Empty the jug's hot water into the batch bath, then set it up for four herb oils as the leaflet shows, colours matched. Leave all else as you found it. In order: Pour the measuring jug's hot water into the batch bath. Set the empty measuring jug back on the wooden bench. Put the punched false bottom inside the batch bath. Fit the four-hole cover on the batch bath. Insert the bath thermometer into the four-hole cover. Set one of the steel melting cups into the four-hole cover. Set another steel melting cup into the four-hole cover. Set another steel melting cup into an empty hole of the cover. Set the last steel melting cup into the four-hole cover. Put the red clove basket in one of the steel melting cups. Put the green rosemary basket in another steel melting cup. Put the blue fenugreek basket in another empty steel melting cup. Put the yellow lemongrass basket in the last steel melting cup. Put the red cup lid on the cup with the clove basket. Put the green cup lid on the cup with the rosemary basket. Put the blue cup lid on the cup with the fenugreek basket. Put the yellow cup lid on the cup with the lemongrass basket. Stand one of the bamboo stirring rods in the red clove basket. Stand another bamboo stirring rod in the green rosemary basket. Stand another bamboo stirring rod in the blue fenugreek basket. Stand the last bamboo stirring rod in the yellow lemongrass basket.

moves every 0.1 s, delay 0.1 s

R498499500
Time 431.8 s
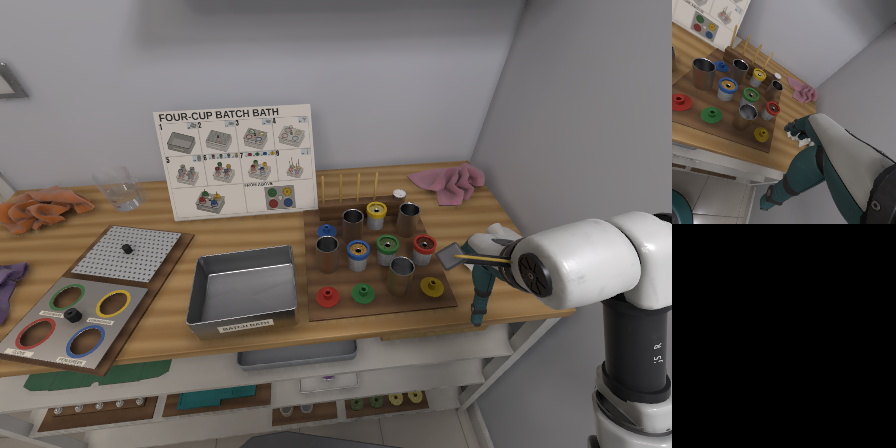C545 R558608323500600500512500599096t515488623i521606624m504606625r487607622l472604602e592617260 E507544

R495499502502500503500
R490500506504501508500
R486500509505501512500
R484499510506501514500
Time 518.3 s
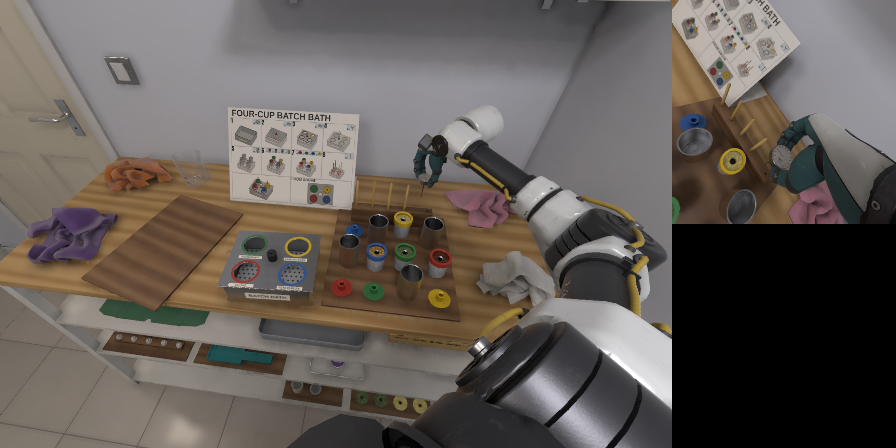C544 R561622418500600501469500595031t515524624i524570625m506570625r491540557l479540552e591580317 E463545

R445500475500492501500i499491498
R445500475500492501500r499502499
R445500476500492500500t502516496l500501500
R445500476500493500500
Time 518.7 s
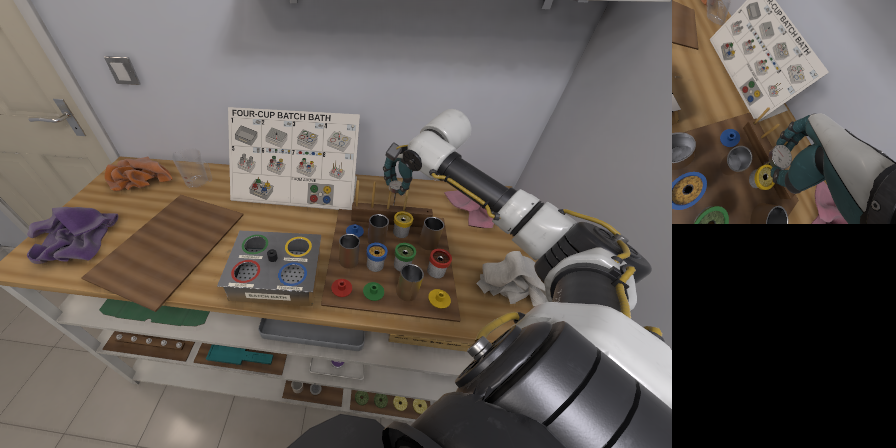C544 R538622407500600501458499591030t515524624i524570625m506570625r490542556l478541551e586591316 E463545

R445500476499493500500
R445500476499492500500
R445500476500492500500
R445500476500492500500
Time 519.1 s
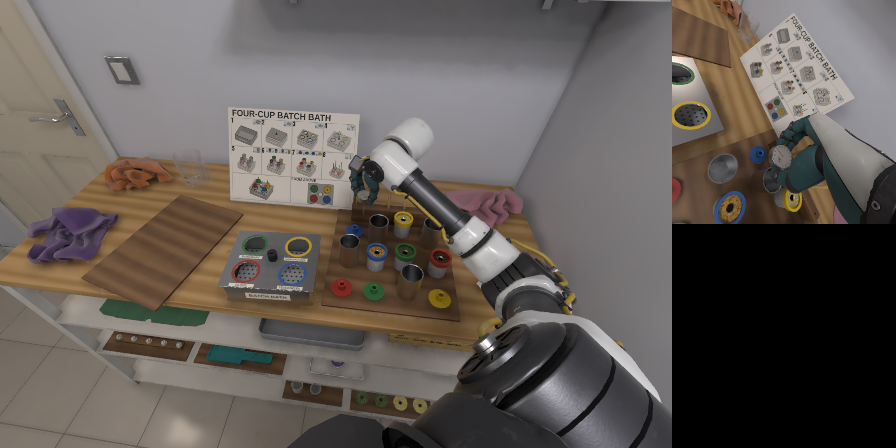C544 R519623399500600500451500587030t515524624i524570625m505570625r490542556l478542551e573603316 E463545

R445500475500492500500
R445499475500492500500
R446500475500493500500
R446500476500493500500
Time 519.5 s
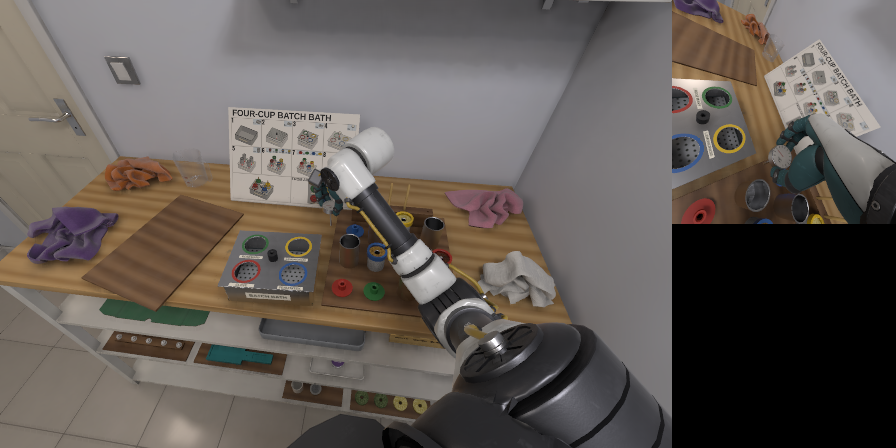C544 R498623390500600500441500581030t515524624i524570625m505570625r490542556l478542551e549616313 E463545

R446500476500493500500
R447500476500492500500
R452500477500493500500
R459501481500494500500
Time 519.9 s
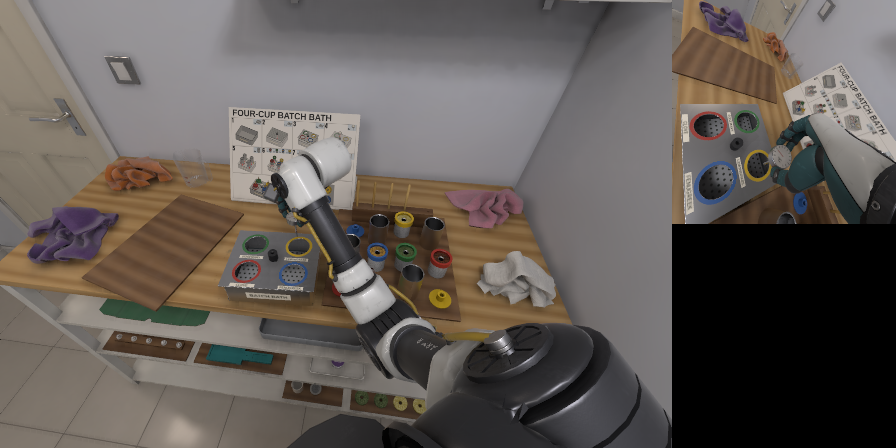C544 R477624381500600500434500575030t515524624i524570625m505570625r490542556l478542551e524621307 E463545

R472506486
R484510492500498500500
R494509496
hold
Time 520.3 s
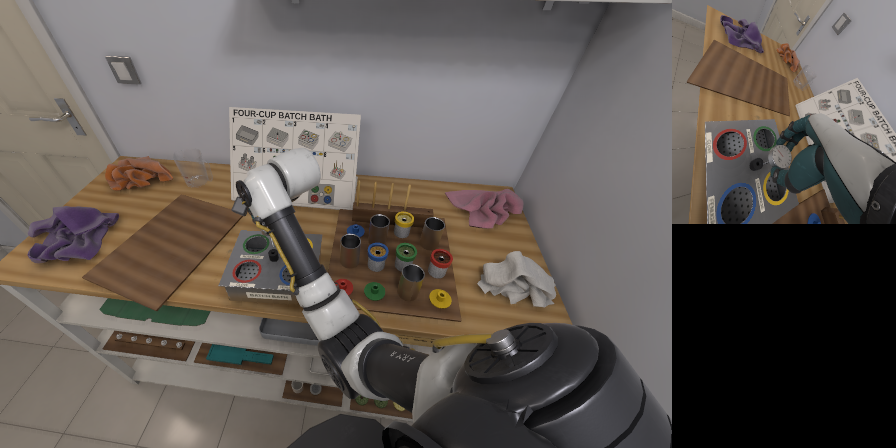C544 R465626376500600500430500571030t515524624i524570625m505570625r490542556l478542551e512622301 E463545

hold
hold
hold
hold
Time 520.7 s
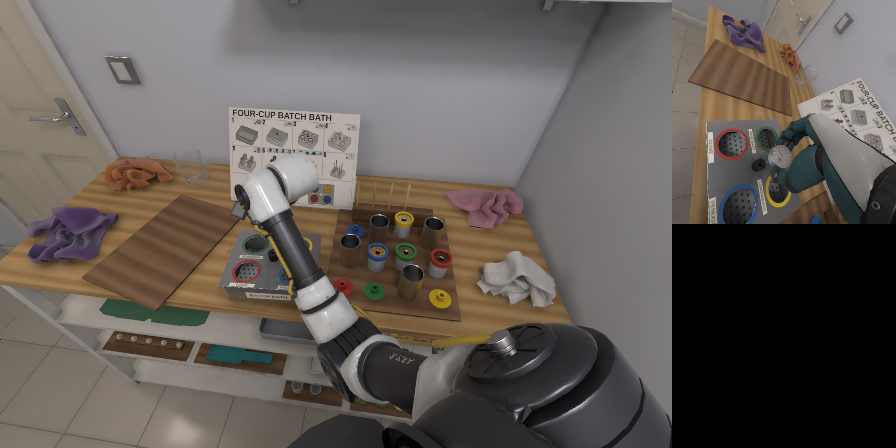C544 R465628376500600500429500571030t515524624i524570625m505570625r490542556l478542551e511622300 E463545

hold
R500503499500500501500
R500507499
R501510499500500501500
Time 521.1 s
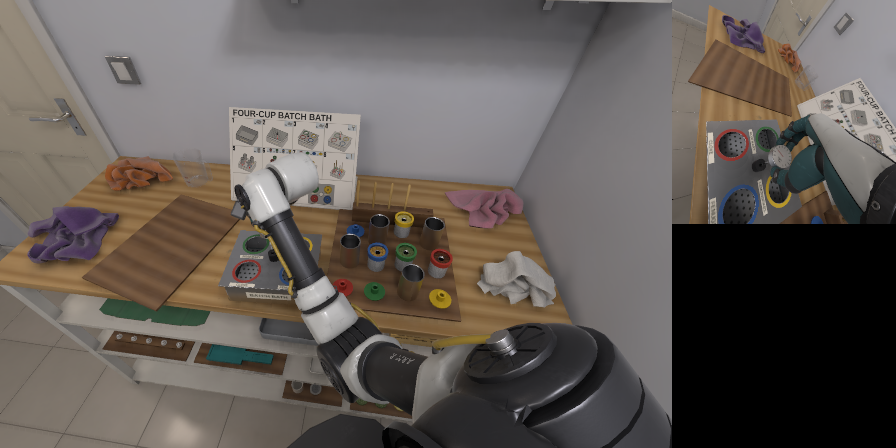C544 R465628376500600500429500571030t515524624i524570625m505570625r490542556l478542551e512622300 E463545

R500510499
R500514498i498490498m501493498
R500519498
R500524498
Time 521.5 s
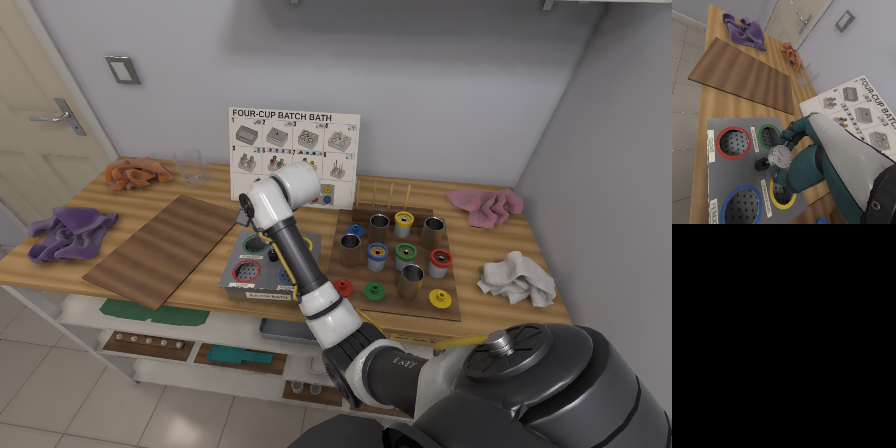C544 R465634376499600500429499571030t515524624i524570625m506570625r490542556l478542551e514624297 E463545

R500525499
R500521499
R500513499
R500506498
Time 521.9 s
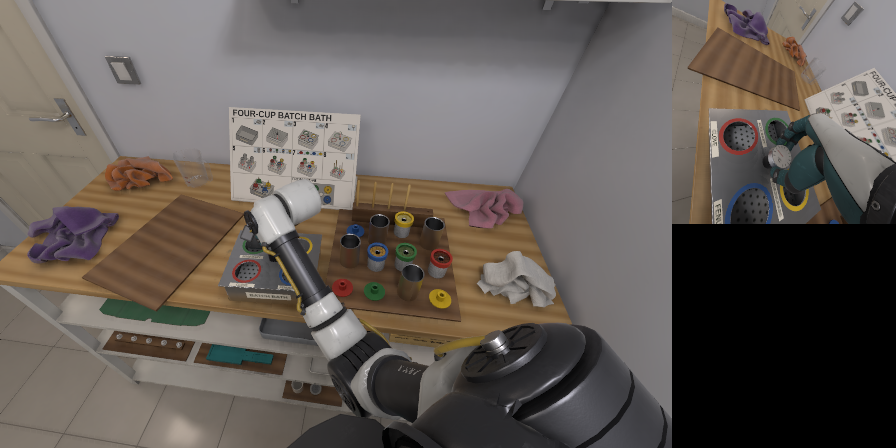C544 R465643376499600500429499571031t515524624i524570626m506570625r490542556l478542551e516626295 E463545

hold
hold
hold
R499499499
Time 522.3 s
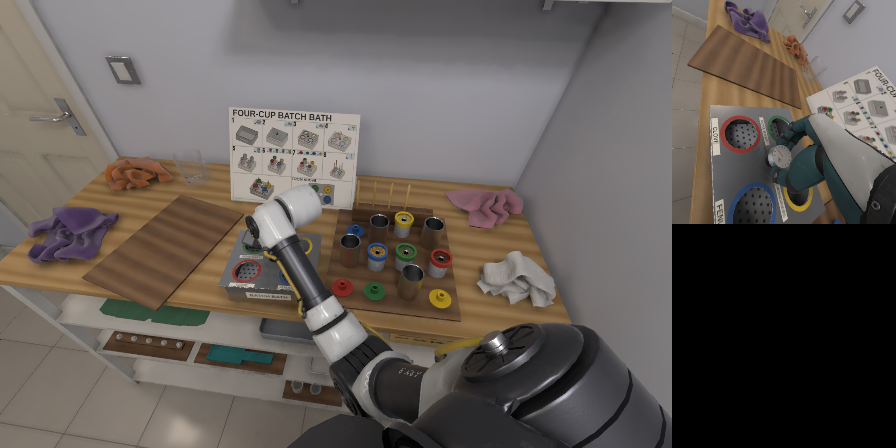C544 R465645376499600500429499571031t515524624i524570626m506570625r490542556l478542551e516626295 E463545

Rt502513497i498493498m500495498
Rt501504499i499497499m500498499
Rt500499500i500501500m500501500
Rt500497500i500503500m500503500
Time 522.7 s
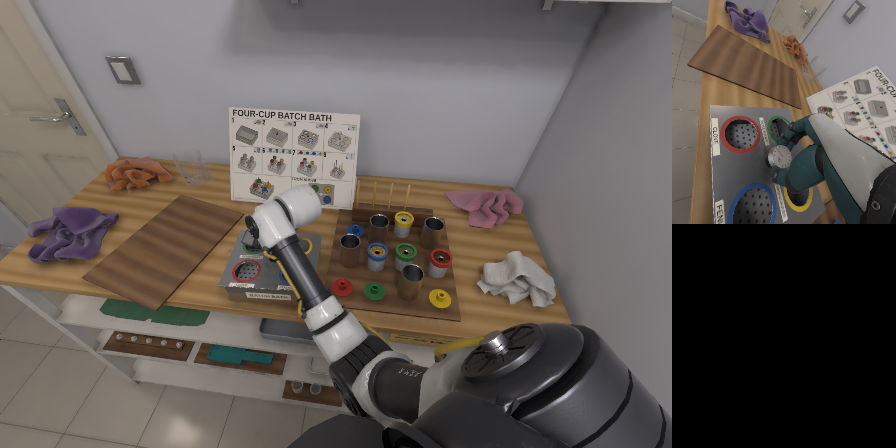C544 R465645376499600500429499571031t515524624i524570625m506570625r490542556l478542551e516626295 E463545

Rt500496500i500505500m500505500
Rt500491500i500510500m500510500r500500503l501498502
Ri500507500m500507500r500499504l500499502
Rt500495500r500498507l501498505
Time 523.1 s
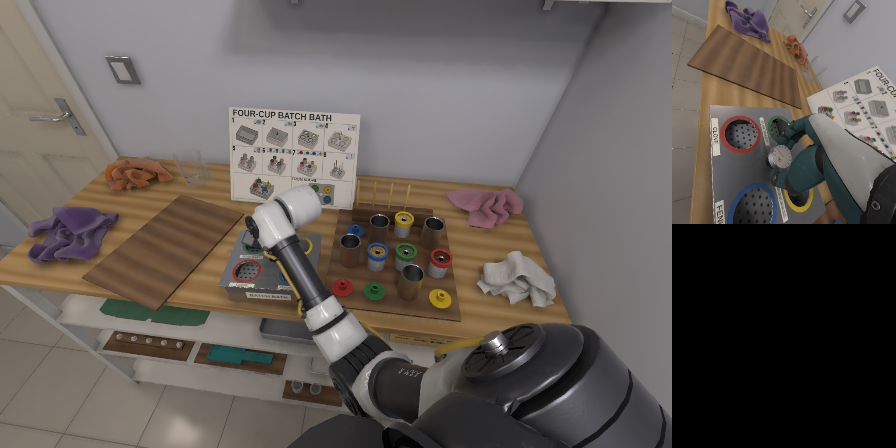C544 R465645376499600500429499571046t515517624i524578625m506578625r490542557l478541552e516626294 E463545

Rr500500504l500499503
Rr500500504l501498504
R500496499r500500502l501499503
R500484499r500500502
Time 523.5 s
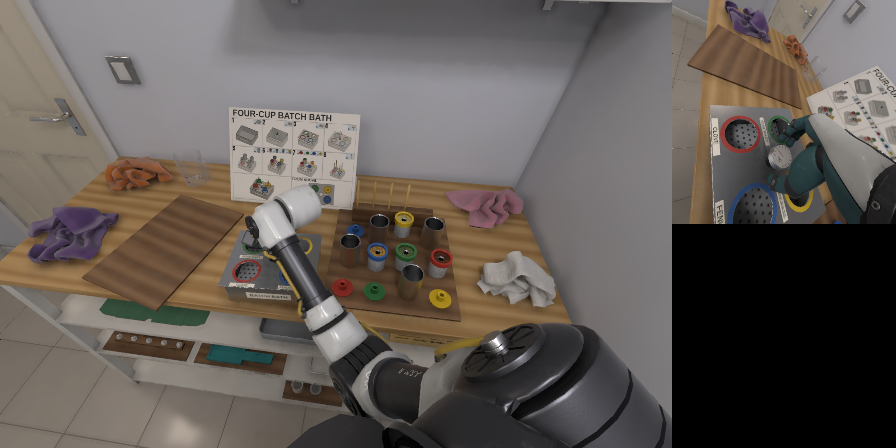C544 R465645376499600500429499571051t515514624i524580625m506580625r490541563l478539556e516626294 E463545

R503472499t500499500i500501500m500501501r500500502
R515467502500499500500l500500501
R530473505500497500500t500497500i500503500m500503500r500499501
R543486509500496500500r500499501
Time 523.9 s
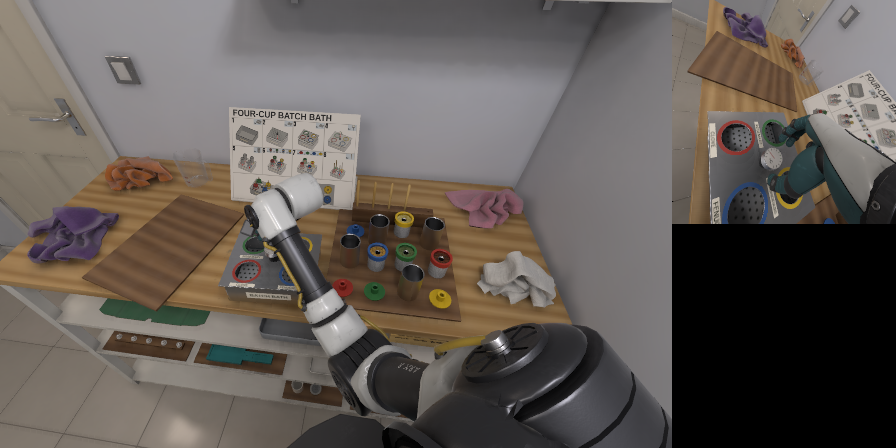C544 R467637376499600500429499571052t515513624i524580625m506581625r490541565l479539559e517625298 E463545

R550502510500496499500t500496500i500504500m500504500
R553511510500496499500
R552512510500496500500t500496500i500503500m500503500
R550511510500496500500m500502500
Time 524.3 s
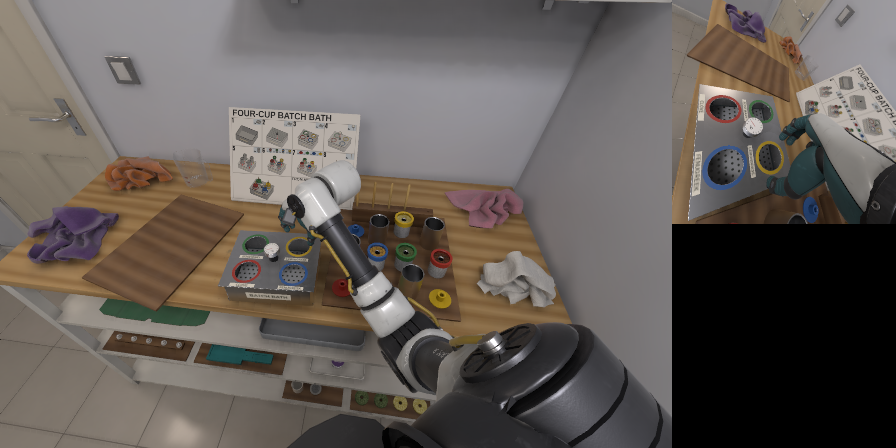C544 R487637381500600500425500566060t515510624i524584625m506585625r490540566l479538559e547623305 E463545

R549511510500496500500t500497500i500503500m500503500
R544510509500497500500
R538509508500497500500t500498500i500502500m500502500
R529506506
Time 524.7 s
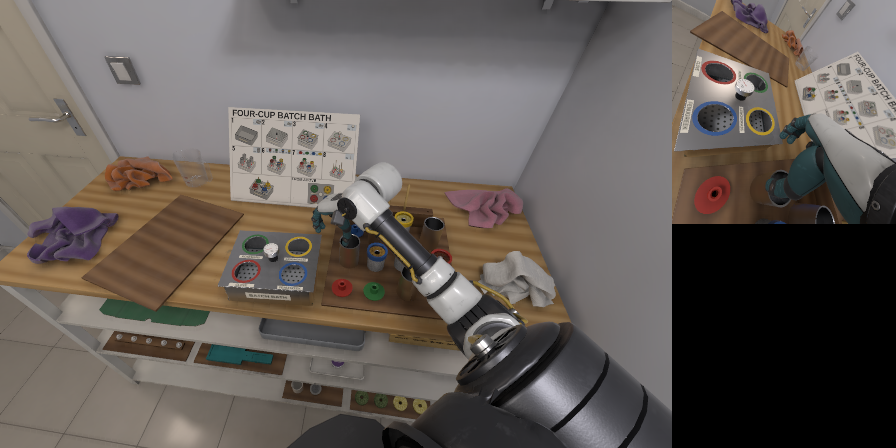C544 R504641385500600500422500563066t515507624i524587625m507587625r490540566l479538559e566615307 E463545

R521504504
R511502502500499499500
hold
R499499499
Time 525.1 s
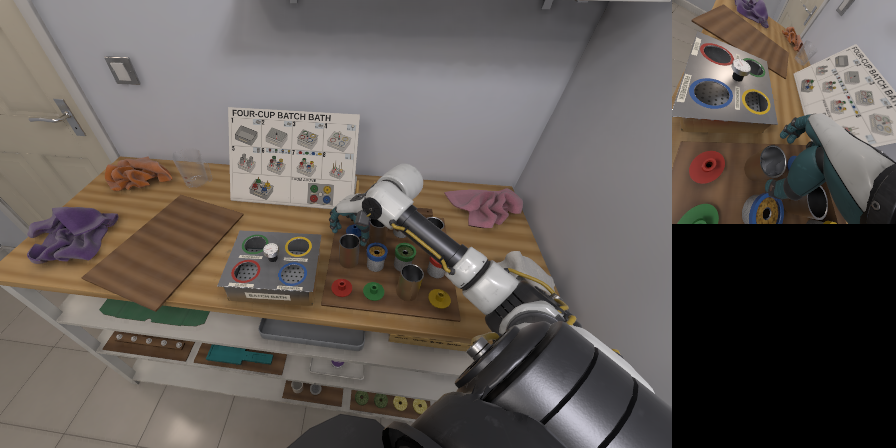C544 R513643387500600500421500561067t515506624i524588625m507588625r490540566l479538559e577608308 E463545

hold
hold
hold
hold
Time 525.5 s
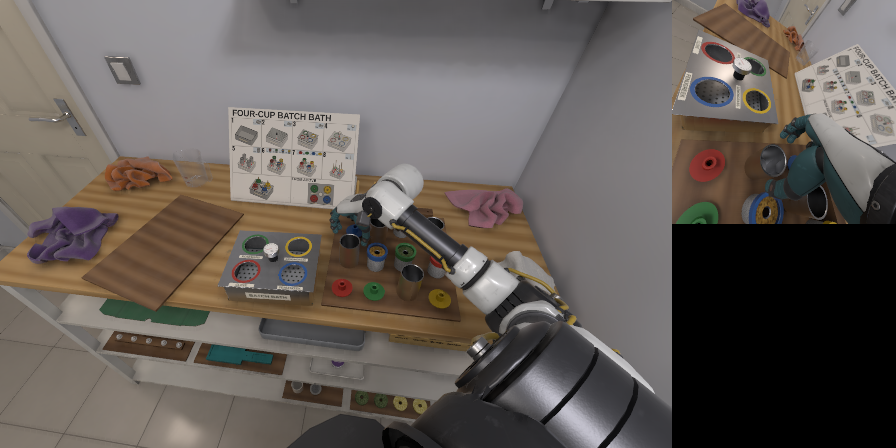C544 R513643387500600500421500561067t515506624i524588625m507588625r490540566l479538559e577608308 E463545

hold
hold
R499499500
hold
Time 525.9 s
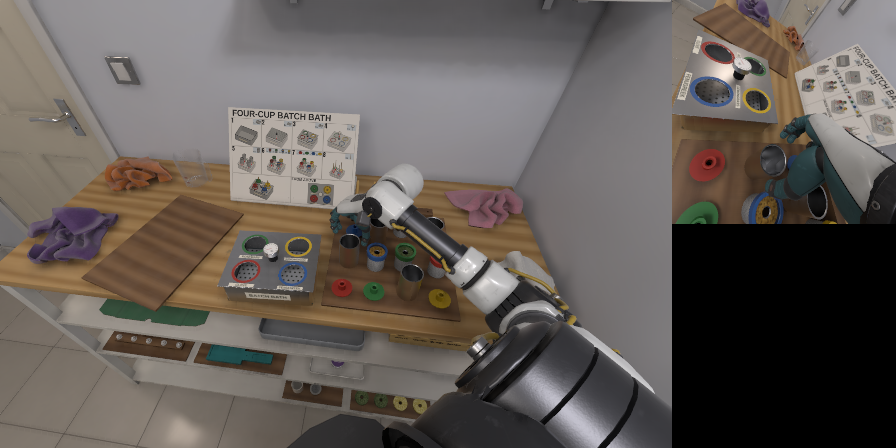C544 R513643387500600500421500561067t515506624i524588625m507588625r490540566l479538559e577608308 E463545

hold
hold
R499506499t500502500
R499514499t500506500i500498500m500497500r500500499l500501500
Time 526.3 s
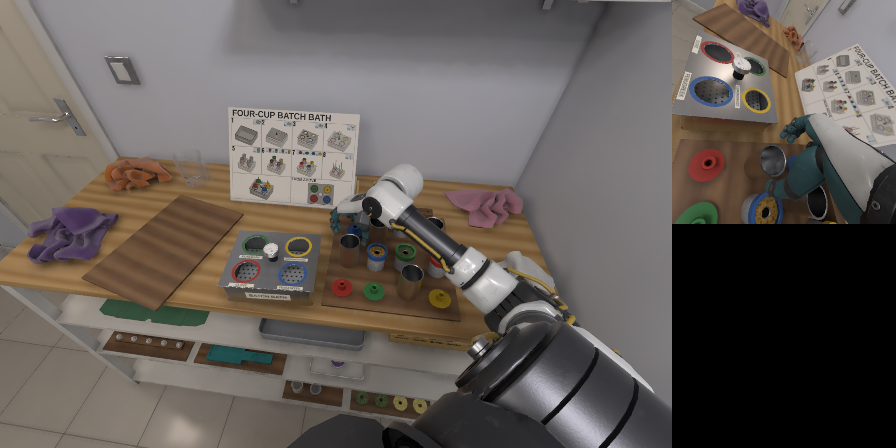C544 R513644387500600500421500561067t515506624i524588625m507588625r490540566l479538559e577609308 E463545

R499519499t500503500i500497500r501500500
R499517499t500508500i500496500m500496500r500500499
R499511499t500499500i500498500m500499500r500500501l500500501
Rt500499500
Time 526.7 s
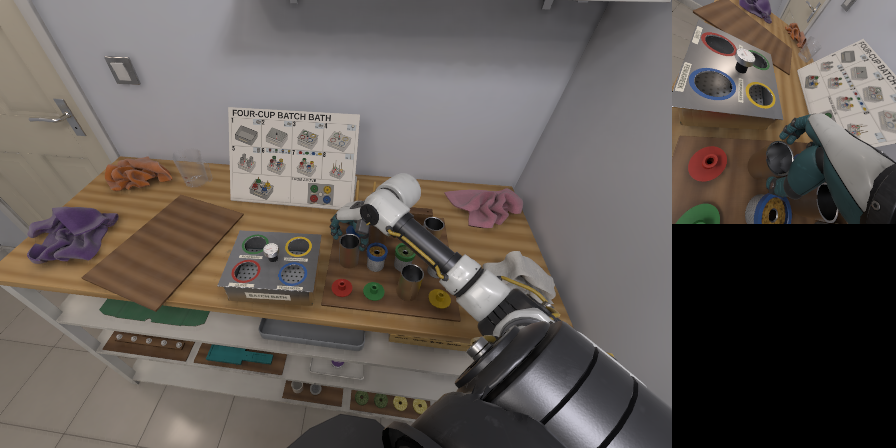C544 R513650387500600500420500561060t515510624i524585625m507585625r490540566l479539559e574612306 E463545

hold
Rt500505500i500495500m500495500
Rt500505500
Rt500505500i500495500m500495500
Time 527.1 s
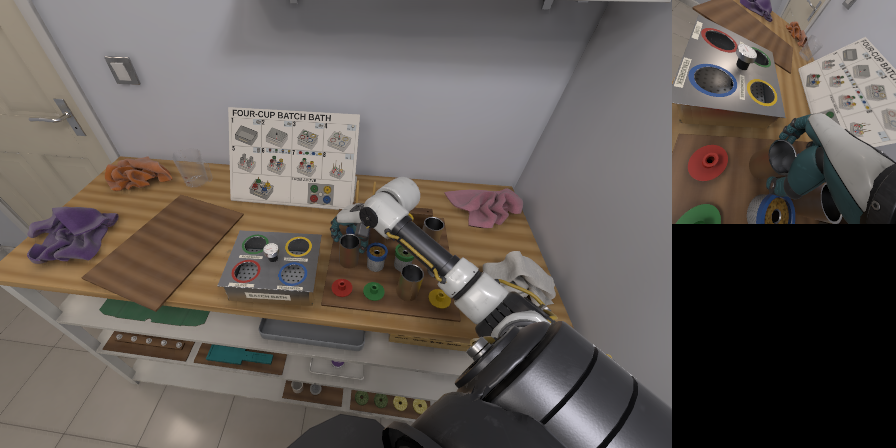C544 R513651387500600500421500561059t515510624i524584625m506584625r490540567l478539560e574613306 E463545

Rt500504500i500495500m500495500
Rt500504500i500495500m500495500
Rt500499500i500499500m500499500
Rt500508499i499497499m500497499r500500499l501500499
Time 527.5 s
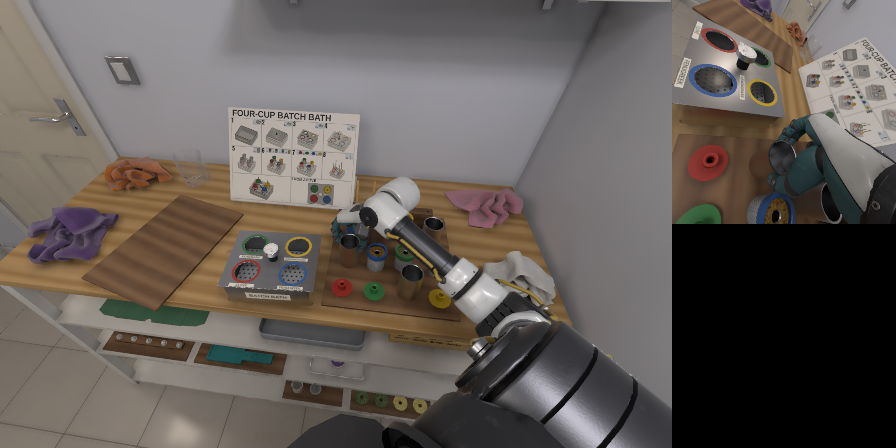C544 R513651387500600500421500561049t515514624i524578626m506578626r490540567l478539560e574613306 E463545

Rt501516498i499494499m500494498r500500497l501500497
R499496499t501522496i499491498m500491497
R499482499i499491499r500500497
R498465499t501521497i499489499m500490498r500500497l501500497
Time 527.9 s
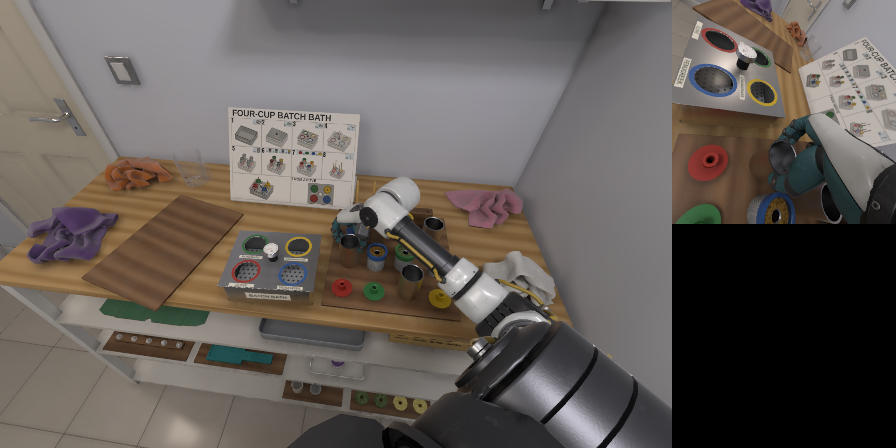C544 R513651387500600500421500561047t515516624i524578625m506578625r490540564l479539558e574613306 E463545

R494449498501499500500r500500497
R487443495500497500500r500500497
R474447490500494500500t502520496r500500497l500500498
R460456486500491500500
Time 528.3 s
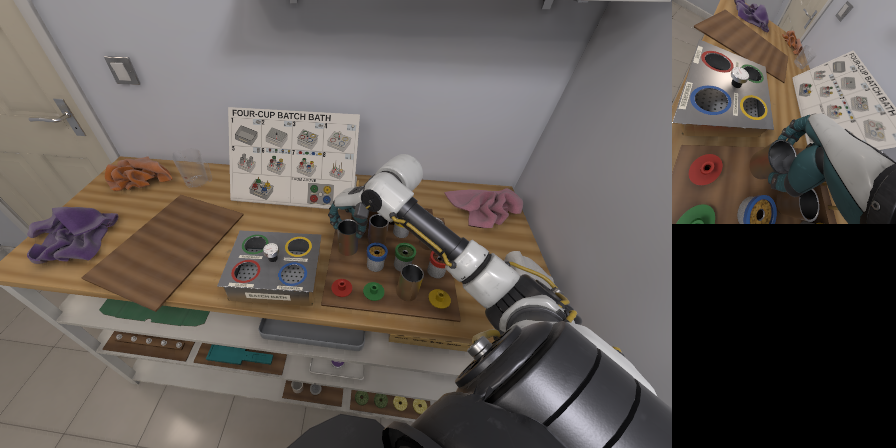C544 R511635387500600501420500559047t515516625i524578626m507578625r490540561l479539555e577606311 E463545

R448472482500489500500t502521496r500501497l500500498
R442482481499487500500
R440489480499486500500
R441490480500486500500r499501499l500501499
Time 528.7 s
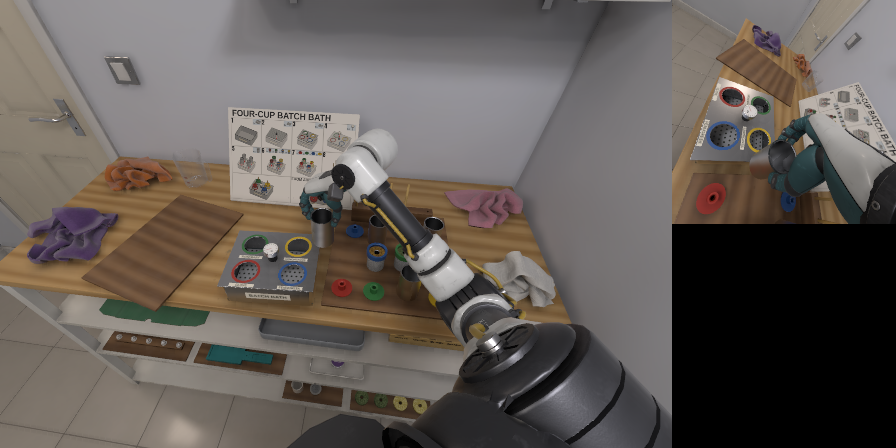C544 R493623380500600500412500548047t515516625i524578626m507578625r491541558l479539553e555614315 E463545

R441490479500486500500
R440490479500486500500
R440492479500486500500r500501499l500501499
R442497480501487500500
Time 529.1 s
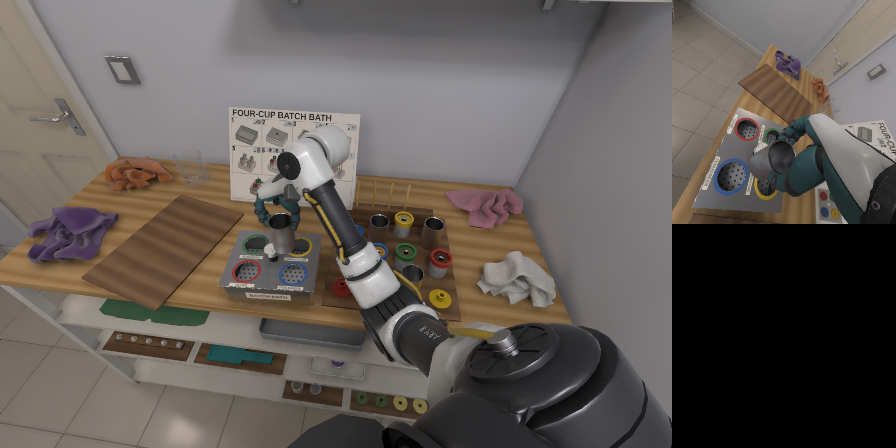C544 R470620373500600500405500530047t515516625i524578626m507578625r490541557l479540552e525617312 E463545

R452510482501489500500
R465523486500492500500
R481528492500495500500
R492524496
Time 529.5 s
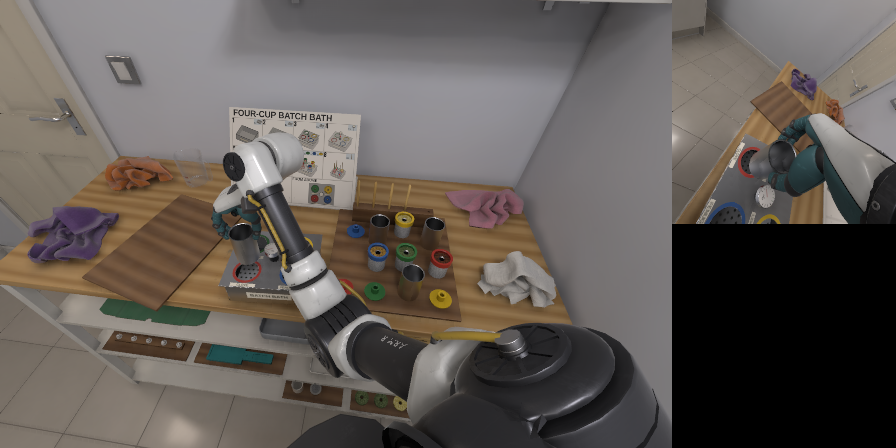C544 R451625366500600500401501514047t515516625i524578626m507578625r490542556l478541551e505616305 E463545

R499513499
hold
R499499498
hold
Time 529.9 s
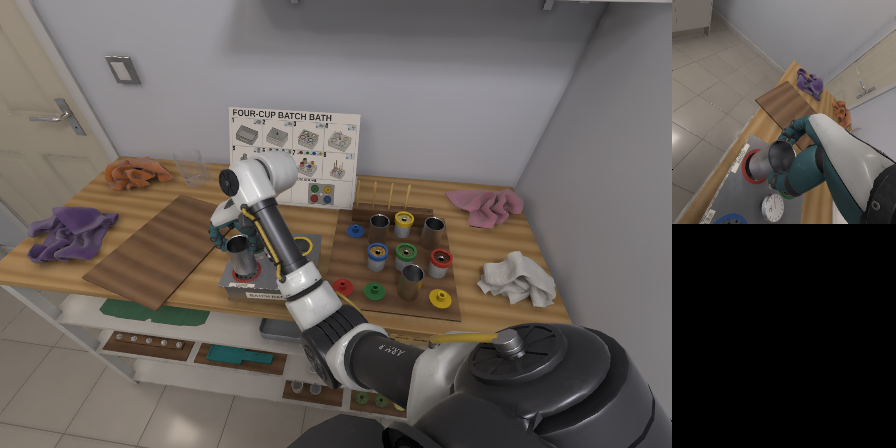C544 R449630366500600500401500513047t515516625i524578626m507578625r490542556l478541551e505617303 E463545

hold
hold
hold
hold
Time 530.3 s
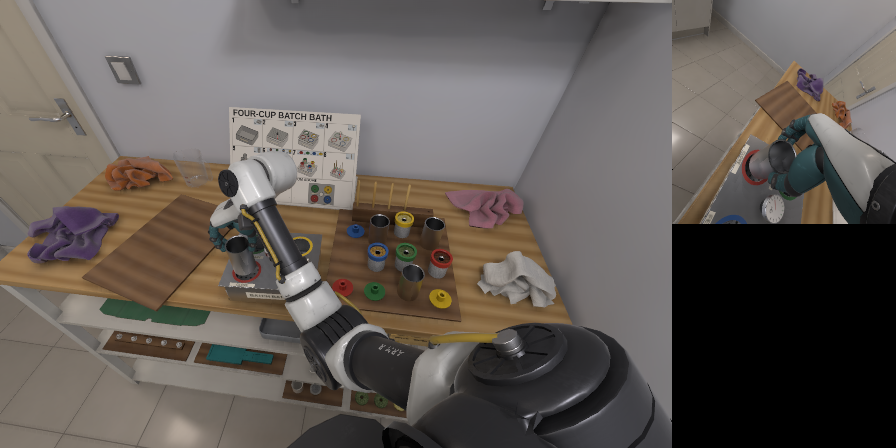C544 R449630366500600500401500513047t515516625i524578626m507578625r490542556l478541551e505617303 E463545

hold
R501498498
hold
hold
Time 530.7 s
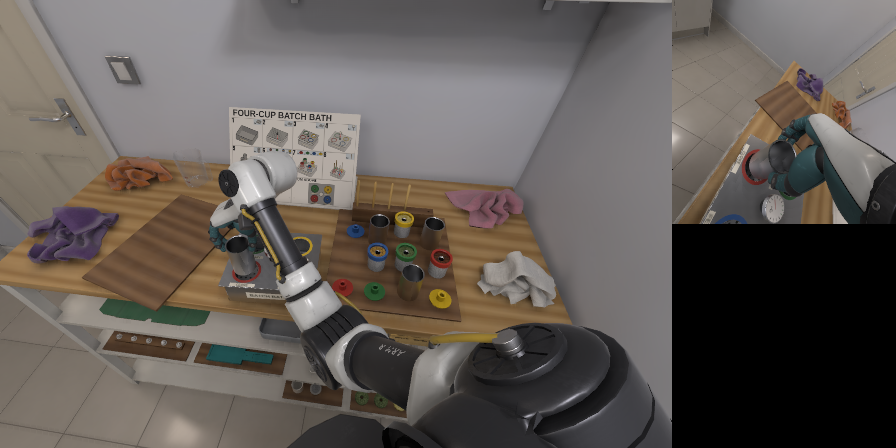C544 R449630366500600500401500513047t515516625i524578626m507578625r490542556l478541551e505618303 E463545

hold
R500503499499500500500
R500508499
R501511499
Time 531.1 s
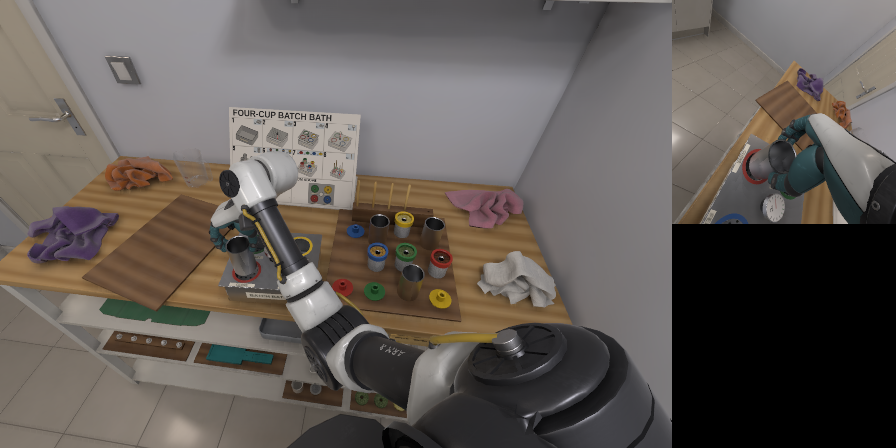C544 R450631366500600500401500513047t515516625i524578626m507578625r490542556l478541551e506618303 E463545

R500511499
R500515498
R500522498
R500527498
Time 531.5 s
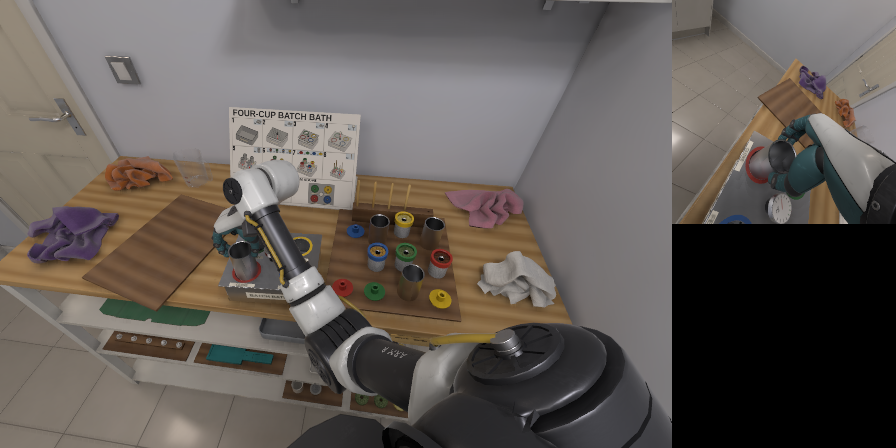C544 R450636366500600499401500513047t515516625i524578626m507578625r490542556l478541551e507619302 E463545

R500528499500499500500
R500523499
R500515499500500500500
R500507498
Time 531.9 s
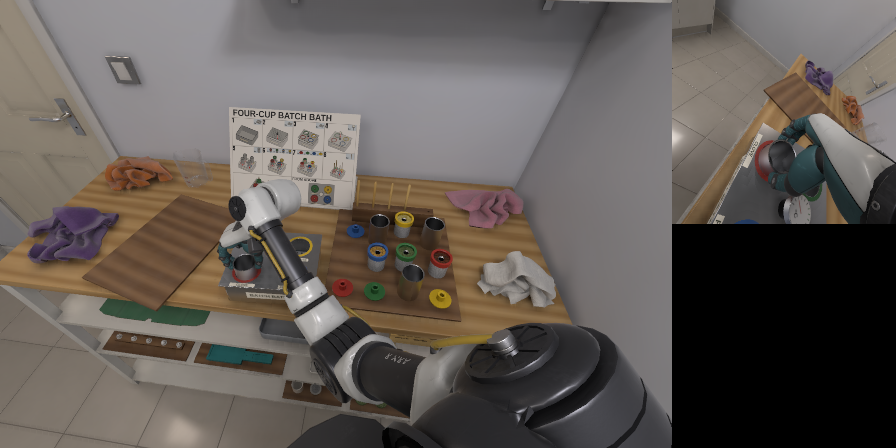C544 R450647366500600499401501512047t515516625i524578626m507578625r490542556l478541551e509621300 E463545

hold
hold
hold
Rt501510499i499494499m500495499
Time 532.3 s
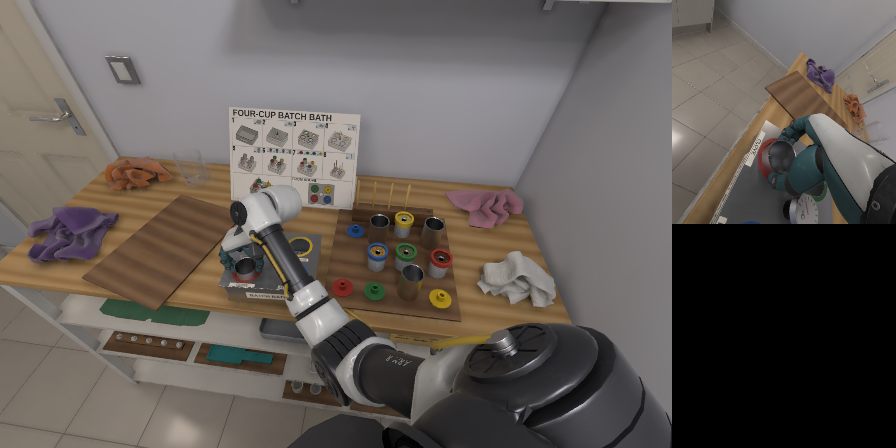C544 R450650366500600499401500513047t515516625i524578626m507578625r490542556l478541551e509622299 E463545

Rt500501500i500499500m500499500
Rt500498500i500502500m500502500
Rt500496500i500504500m500504500
Rt500490500i500510500m500510500r500499502l500499501
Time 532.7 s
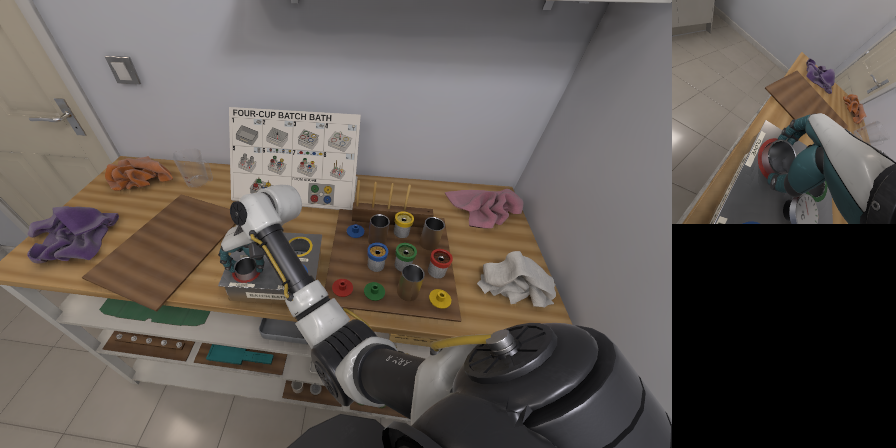C544 R450650366500600499401500513050t515514625i524579626m507579626r490542556l478541551e509622299 E463545

Rl501497503
Rt500494500i500505500m500505500r500499506l501499505
Rt500499500l500499504
R500490499l500500503
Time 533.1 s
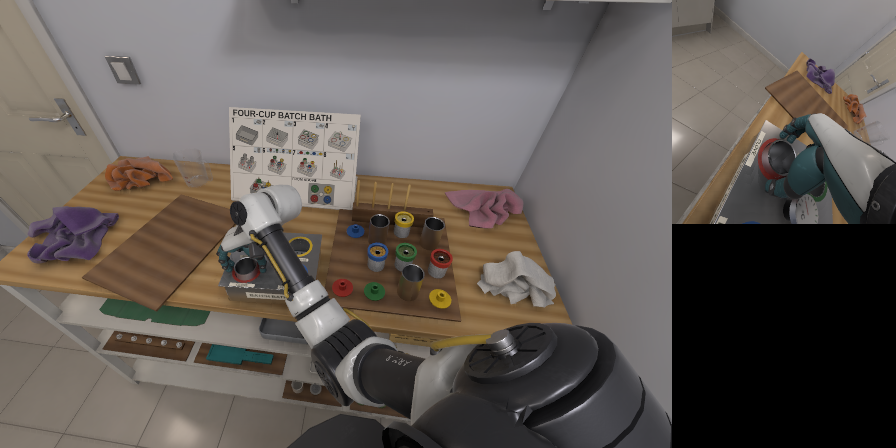C544 R450650366500600499401500513068t515505625i524588626m507588626r490541559l479539554e509622299 E463545

R500474500r500500502
R509463504t500501500r500500502l501500502
R525462511r500500502
R541473518r500500502
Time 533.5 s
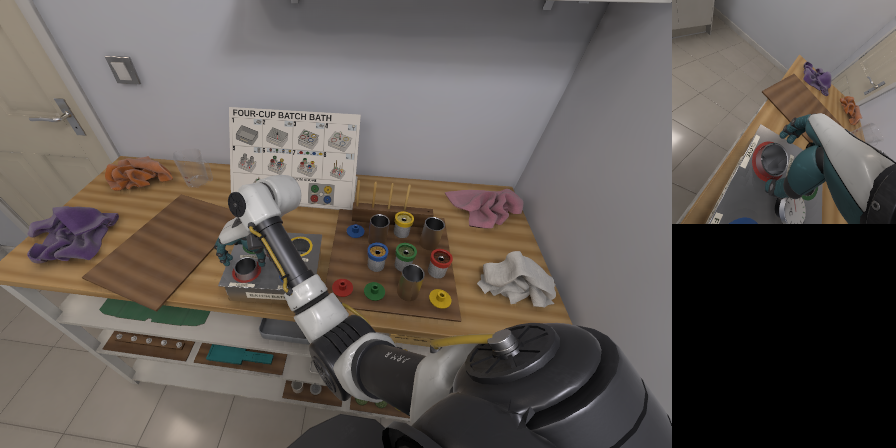C544 R451642367500600499401500513067t515506625i524588626m507588626r490541563l478539557e509620301 E463545

R551486523r500500502l500500502
R556498524500500500500t500502500i499499500m500498500l500500501
R557502525t500499500i499501500m500500499l500500501
R555502524t500499500i499500500
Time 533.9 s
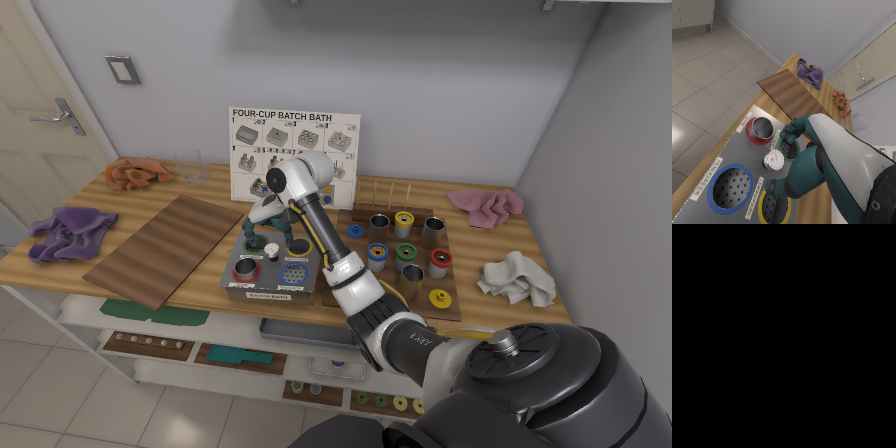C544 R469636375500600499401501513066t515506625i524587626m507587626r490541565l479539559e526619311 E463545

R555501525t500499500m500501500
R554501524
R557502525
R556502525501500500500i501500500
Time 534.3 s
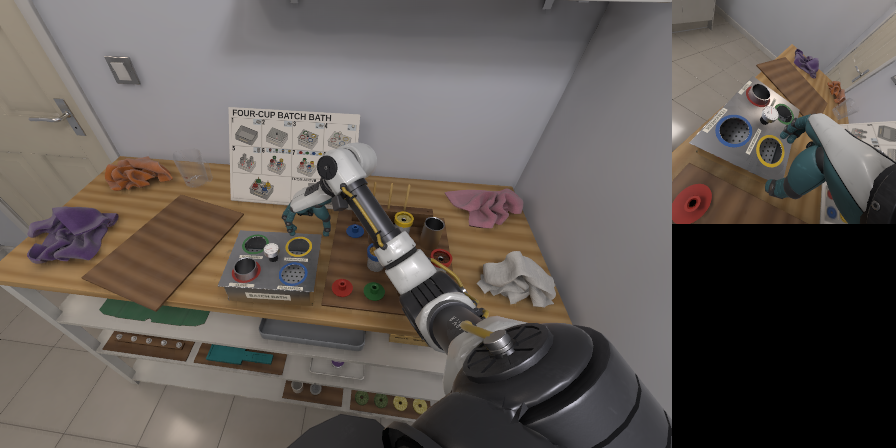C544 R490637385500600499401500513067t515506625i523588626m507588625r490541566l479539559e547613318 E463545

R555502525
R556502525i500501500m500501500
R556502525
R552501523
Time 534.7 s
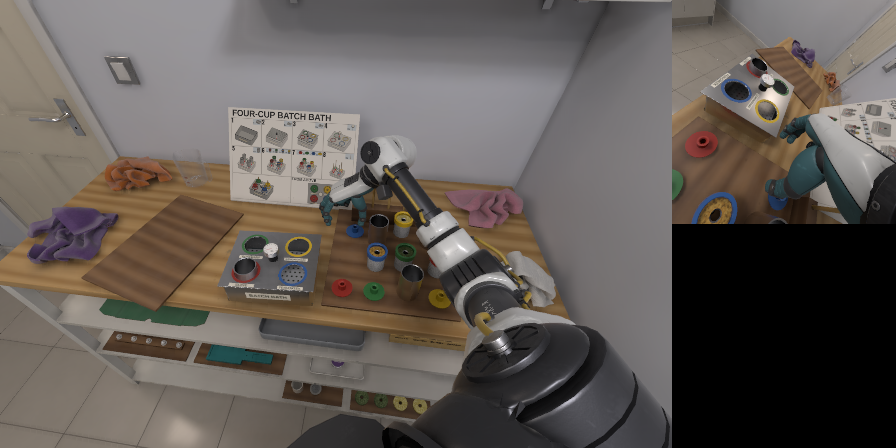C544 R512639396500600500401500513067t515506625i524588626m507588625r490541566l479539559e562604322 E463545

R547501521
R536504516
R523509510
R511511504
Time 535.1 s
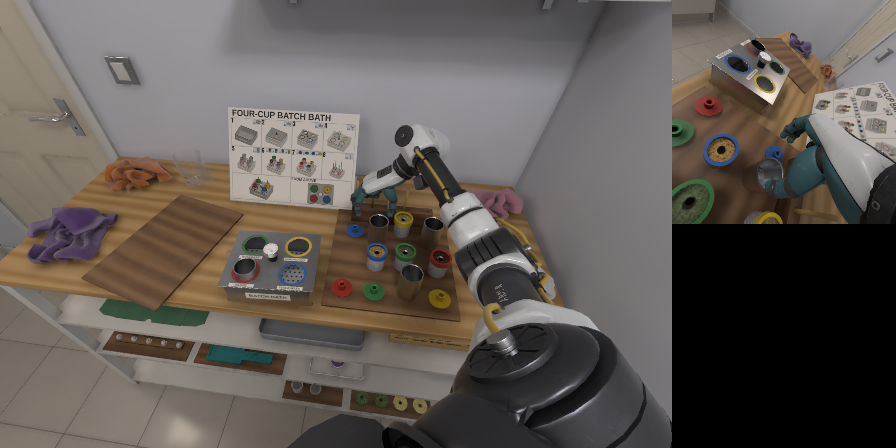C544 R531640405500600500401500513068t515506625i523588626m507588625r490541566l479539559e566596326 E463545

R504506500
hold
hold
hold
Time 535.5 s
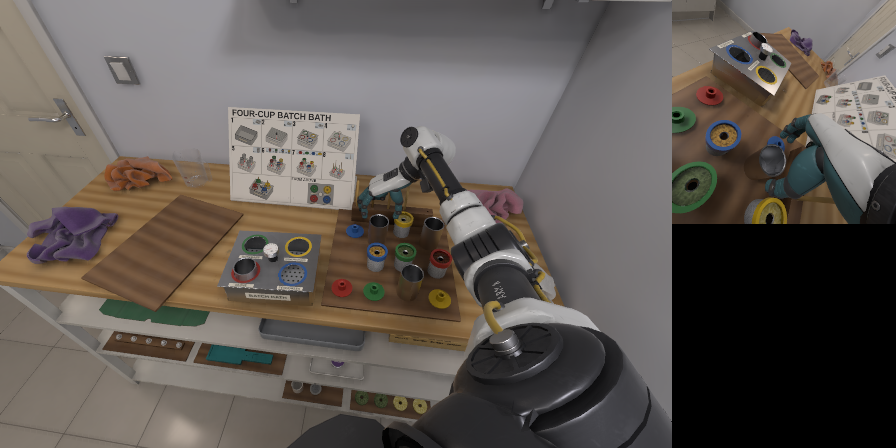C544 R534644406500600500401500513068t515506625i523588626m507588625r490541566l479539559e564596327 E463545

hold
hold
hold
R499506498t500501500m500499500
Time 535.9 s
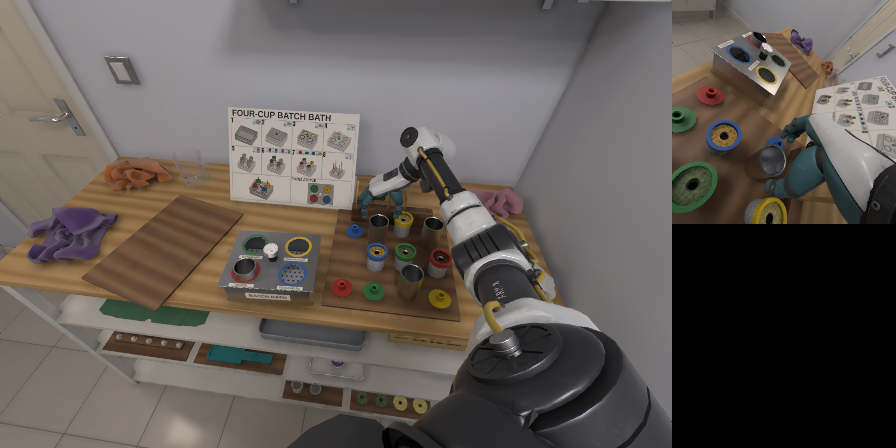C544 R534643406500600500401500513068t515506625i523588626m507588625r490541566l479539559e564596327 E463545

R499513498t500507500i500497500m500496500r500500499l500501499
R499518497t501500500i500501500m500499500r500499500l501500500
R500516498t500507500i500496500m500496500r500500499l500500499
R500510498501500500500t500499500i500498500m500499500r500500501l500500501
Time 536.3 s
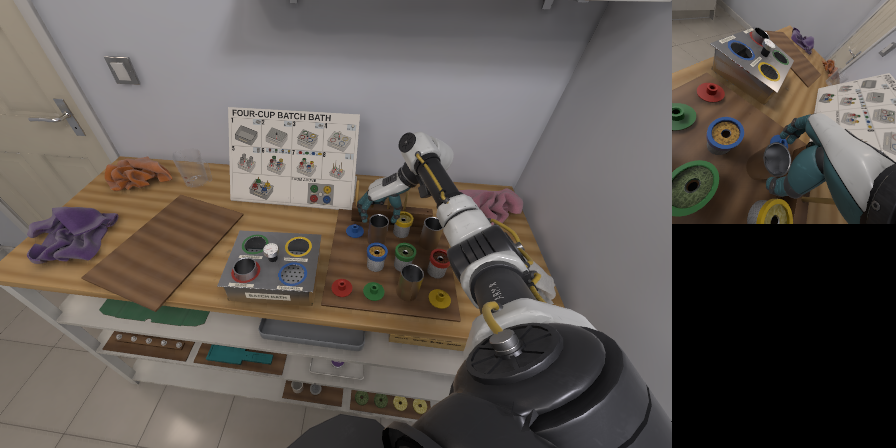C544 R534648406500600500401500513062t515510625i523587626m507586625r490541565l479539559e563597327 E463545

Rt500506500m500496500r500500499l500501500
Rt500498500m500501500r500500501l500500501
Rt500503500i500496500m500495500
R500498498t500503500m500495500
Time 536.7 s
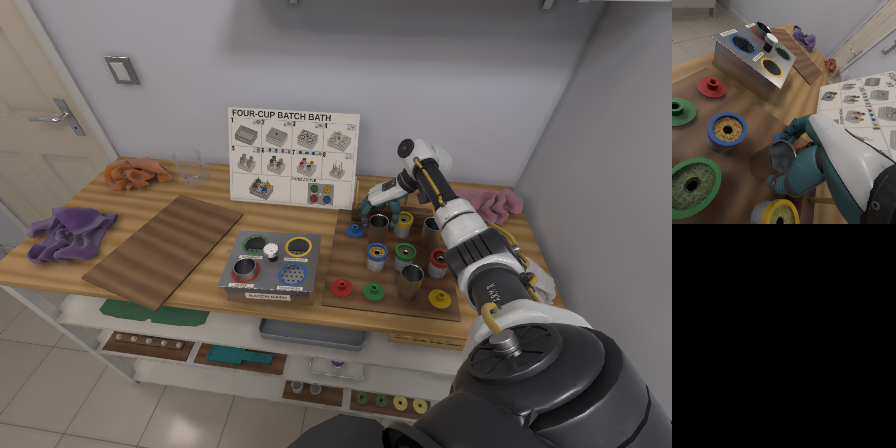C544 R534651406500600500401500513058t515512625i523585626m507584625r490540565l478539559e562598326 E463545

Ri500496500
Rt500503500i500496500m500495500
Rt500499500i500495500m500499500
Ri500495500
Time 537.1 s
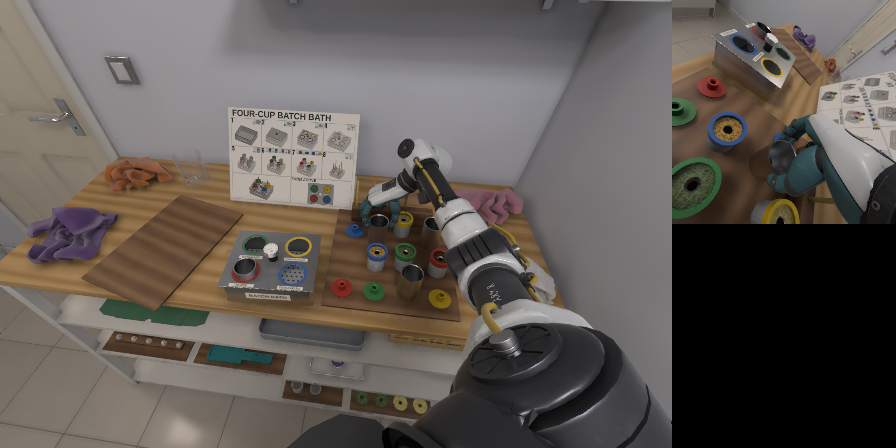C544 R534651406500600500401500513051t515514625i523581626m506579626r490540566l478539560e562598326 E463545

Ri501500500m500499500
Rt500509499i500498499m500496499r500500499l501500499
Rt501517497i500494499m500492498r500500497l501500497
Rt501522496i499490498m500490497
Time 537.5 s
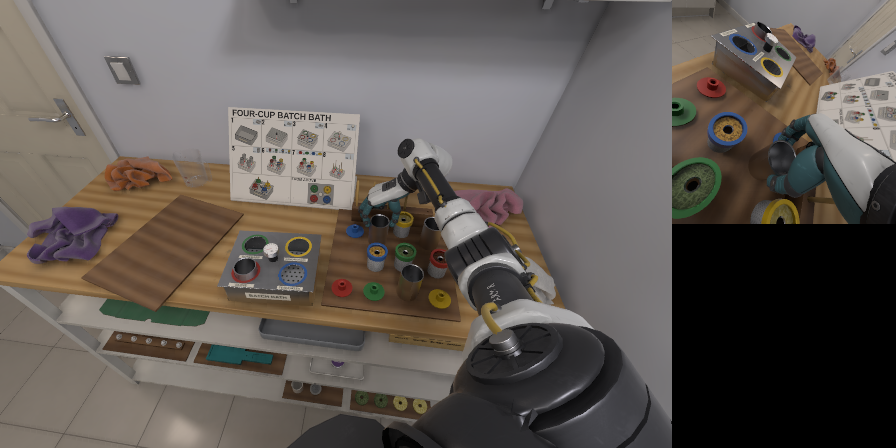C544 R534651406500600500401500513050t515513625i524578626m506578625r490540566l478539560e562598326 E463545

R499495498t501519497r500500497
R497482497t501520496i499488498m499488497r500500497l501500497
R494467497
R480459494500499500500r500500497
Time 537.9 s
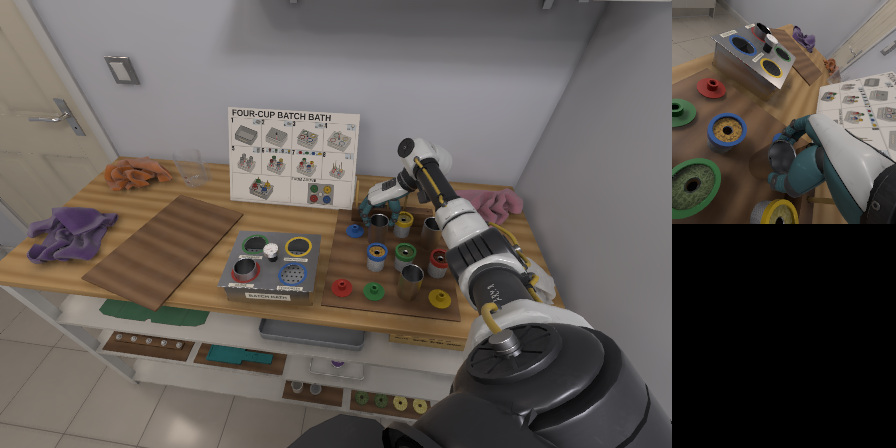C544 R534649406500600500401500513047t515515624i524578625m506577625r490540562l479539556e563597326 E463545

R465460490r500500497l500500498
R451470487500498500500
R445478486500498500500
R441482486500497500500m500490498r500501498l500501498
